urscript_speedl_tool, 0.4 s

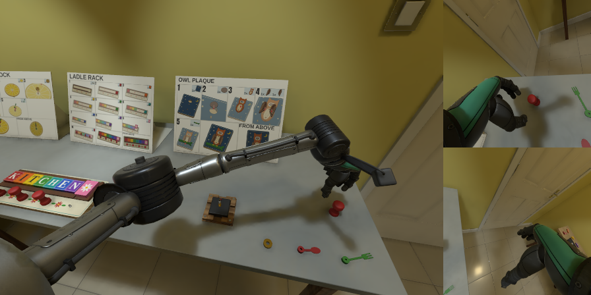R 474 223 183, 0 100 -1, 84 1 54, 96, tips 15 -12 123, 21 106 124, 4 106 125, -13 107 122, -28 104 102. L 286 397 301, 0 100 -3, -89 -1 -45, 46, tips 15 -16 124, 24 -77 125, 6 -77 125, -10 -40 66, -21 -39 60. Base. Head 11 32. Camera 493, -2 63 77, 100 3 0

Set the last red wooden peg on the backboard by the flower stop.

speedl(in_tool([0.000, 0.000, 0.000, 0.00, 0.00, 0.00]), a=5) # right
rq_move(0) # right
set_thumb([0.000, 0.000, 0.000]) # right
set_index([0.000, 0.000, 0.000]) # right
set_middle([0.000, 0.000, 0.000]) # right
set_ring([0.000, 0.000, 0.000]) # right
set_little([0.000, 0.000, 0.000]) # right
speedl(in_tool([0.020, -0.035, 0.045, 0.01, 0.00, 0.00]), a=5) # left
rq_move(134) # left
set_thumb([0.000, 0.000, 0.000]) # left
set_index([0.000, 0.000, 0.000]) # left
set_middle([0.000, 0.000, 0.000]) # left
set_ring([0.000, 0.000, 0.000]) # left
set_little([0.000, 0.000, 0.000]) # left
set_base([0.000, 0.000, 0.000])
set_head([0.00, 0.00])
